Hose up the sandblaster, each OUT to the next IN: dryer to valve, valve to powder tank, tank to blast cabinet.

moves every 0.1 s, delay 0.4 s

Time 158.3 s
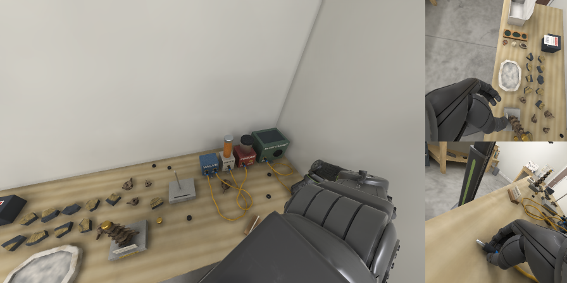C545 R609681328514599493407511464009t512528604i520550605m505550605r492533554l482533548e597590292 L378586236519557580544422545030t512482604i520440605m505439605r492466555l482467550e402550140 E464543

R475477508486511478500r500500498l500500498
R475478510488512475500
R475478513491513474500
R475475515494513473500r500501498l500501498
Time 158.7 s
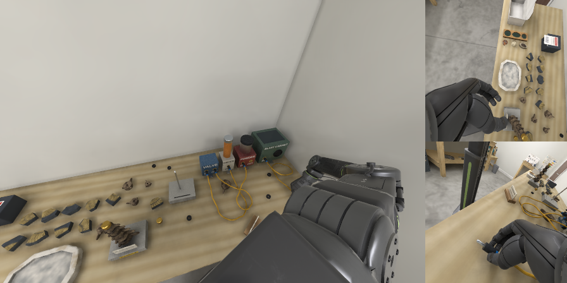C545 R607675329523596485407517467009t512528604i520550606m505550605r492533551l483533546e600583293 L378586236519557580544422545030t512482604i520440605m505439605r492466555l482467550e402550140 E464543

R473471517497513473500
R469465518501512473500
R465461517505512474500
R460460515509511476500r500501499l500501500
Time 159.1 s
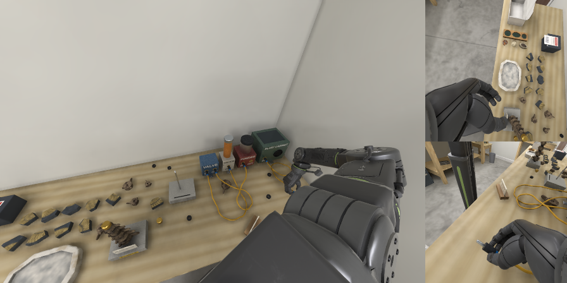C545 R600668332544584469411538475009t512528604i520550606m505550605r492533550l482533544e600574300 L378586236519557580544422545030t512482604i520440605m505439605r492466555l482467550e402550139 E464543

R458461512512511478500
R457465509516512481500
R459470507519514483500
R464477504521516487500t503515495m500494497r499501499
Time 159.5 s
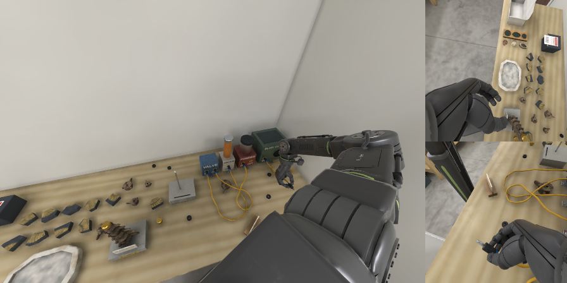C545 R591657338562569463423563486009t512528604i520550606m505550605r492534548l482534543e598566306 L378586236519557580544422545030t512482604i520440605m505439605r492466555l482467550e402550139 E464543

R469483503523518490500
R475487503524520494500
R479491502524522497500
R482494502523524500500
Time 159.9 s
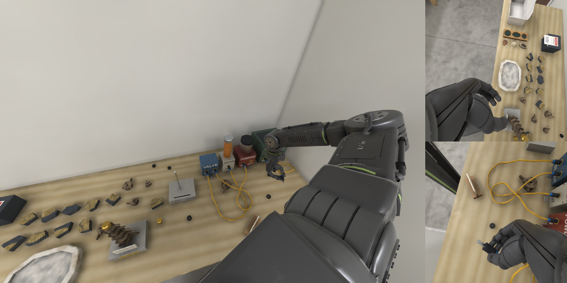C545 R579646341572560465438578507009t511528604i520550606m505550605r492535548l482535543e595555310 L378586236519557580544422545030t512482604i520440605m505439605r492466555l482467550e402550139 E464543

R485497501522526502500
R488499501521527504500
R490501501520528506500
R491502501519529507500
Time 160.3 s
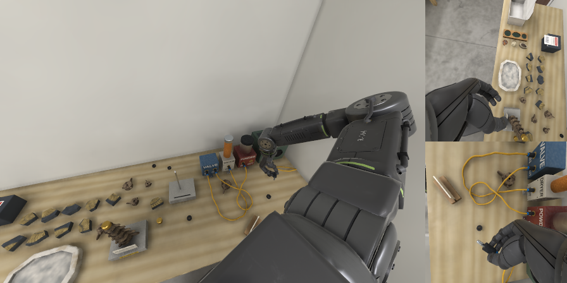C545 R570642342570563466449577539009t511528604i520550606m505550605r491536547l482535543e592546313 L378586236519557580544422545030t512482604i520440605m505439605r492466555l482467550e402550139 E464543

R492504501517530508500
R493505501516531508500
R494506502515532508500
R495508504514532508500
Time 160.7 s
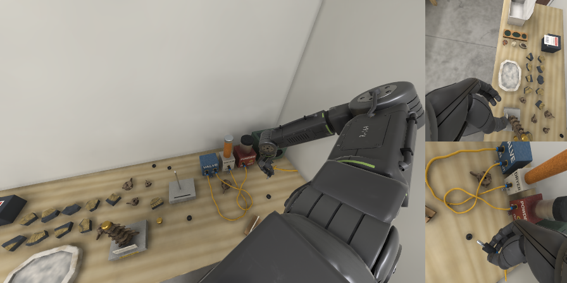C545 R566642343557574463462563568009t511528604i520550606m505550605r491536547l482535543e592541313 L378586236519557580544422545030t512482604i520440605m505439605r492466555l482467550e402550139 E464543

R496510505514533508500t504515495
R497511506513533507500
R499512507513534506500
R500514508513534506500
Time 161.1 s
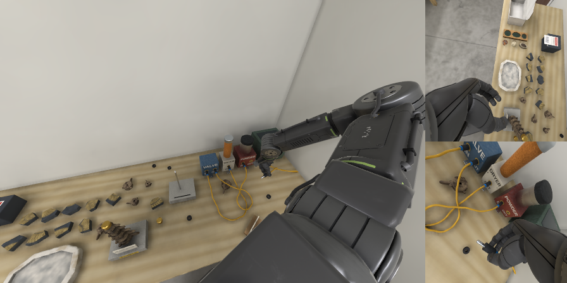C545 R563644344537584461484547587009t511528604i520550606m505550605r491536547l482535543e593540311 L378586236519557580544422545030t512482604i520440605m505439605r492466555l482467550e402550139 E464543

R501515509513535505500
R502516510514535504500
R502516511514535504500
R503517511514535503500
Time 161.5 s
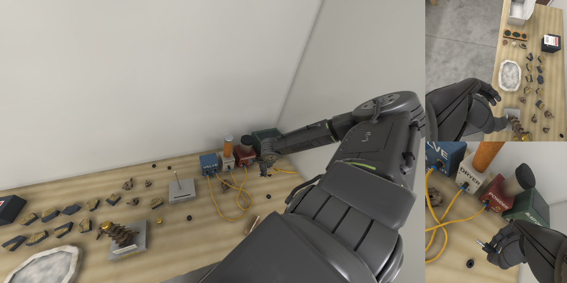C545 R561648346517592464514534593009t512528604i520550606m505550605r491536547l482535543e595545310 L378586236519557580544422545030t512482604i520440605m505439605r492466555l482467550e402550139 E464543

R505517511514536502500
R506518510515536502500
R507518509515536501500
R508518508515535500500
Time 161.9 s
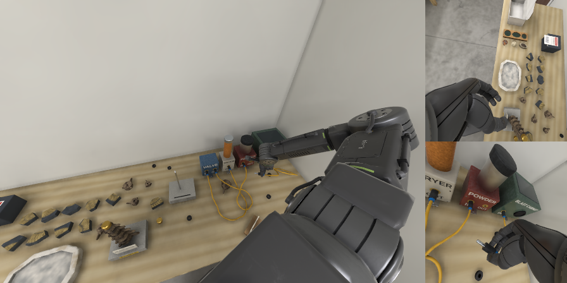C545 R561653350500597474547523585009t512528604i520550606m505550604r491536547l482535543e596553309 L378586236519557580544422545030t512482604i520440605m505439605r492466555l482467550e402550139 E464543

R509518507514533499500
R508518506513530498500
R507517505511527497500
R503517504509522497500e488529501
